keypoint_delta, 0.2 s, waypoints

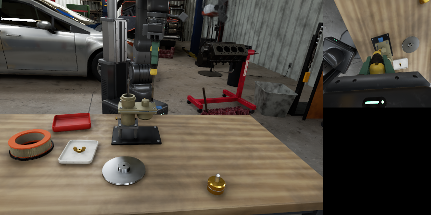R -13 147 780, 0 100 0, -7 0 -100, 32. Base. Camera 439, 3 39 92, 100 -7 0

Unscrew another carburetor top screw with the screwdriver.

R500500500519500483481500516 B500500500
